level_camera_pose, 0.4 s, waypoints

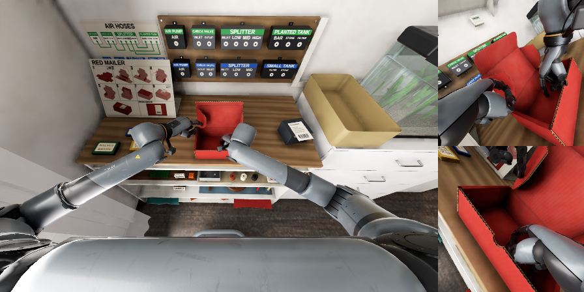R 46 603 391, 3 99 -14, -31 14 94, 0, tips 35 77 95, 30 112 120, 6 40 65, -13 38 59. L -124 512 427, 23 93 29, -55 37 -75, 0, tips 36 -77 94, 29 -108 121, 6 -40 65, -13 -38 59. Base. Head 0 55. Camera 1424, 0 82 58, 100 0 0
R511651348503599486469514594000t500500500i500500500m500500500r500500500 L469628357523593529445537425000t500500500i500500500m500500500r500500500 B500500500 E500500

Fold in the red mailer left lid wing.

R512654347506598480470521593000t501500500i499488504 L476630364519592535457540419000t500499500i500495498
